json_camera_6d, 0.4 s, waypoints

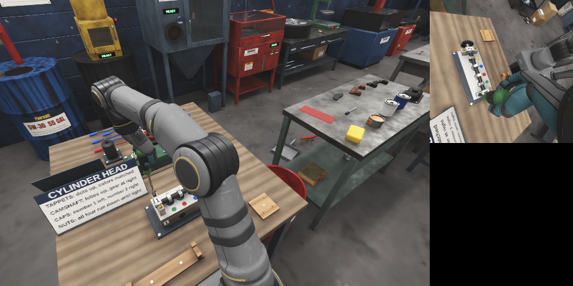R -218 43 632, -34 55 76, 79 61 -10, 31, tips 13 18 104, 20 61 105, 5 63 105. Base. Camera 754, 0 -76 -65
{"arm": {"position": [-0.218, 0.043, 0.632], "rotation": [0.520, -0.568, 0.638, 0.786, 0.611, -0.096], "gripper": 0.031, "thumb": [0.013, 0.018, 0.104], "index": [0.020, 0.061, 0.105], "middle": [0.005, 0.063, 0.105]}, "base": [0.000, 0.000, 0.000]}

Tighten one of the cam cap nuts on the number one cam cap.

{"arm": {"position": [-0.219, 0.043, 0.631], "rotation": [0.542, -0.556, 0.630, 0.770, 0.629, -0.107], "gripper": 0.017, "thumb": [0.013, 0.024, 0.103], "index": [0.020, 0.058, 0.104], "middle": [0.005, 0.058, 0.104]}, "base": [0.000, 0.000, 0.000]}
